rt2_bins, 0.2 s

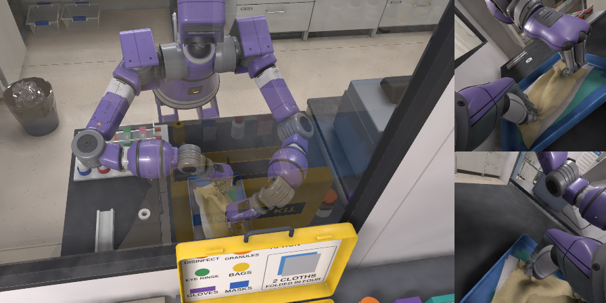R 398 -2 48, 0 0 -100, -1 100 0, 0, tips 14 38 125, 17 51 125, 3 47 125, -13 47 121. L 552 11 46, 0 0 -100, 22 98 0, 0, tips 16 -41 125, 22 -52 126, 3 -45 124, -12 -47 122. Base. Camera 1152 -252 1169, -61 22 -76, 28 96 5

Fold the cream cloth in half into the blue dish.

0 128 128 128 128 128 128 255 128 127 129 128 128 128 128 128 128 128 128 128 128 128 128 128 128 128 255 128 128 128 128 128 128 128 128 128 128 128 128 128 128 128
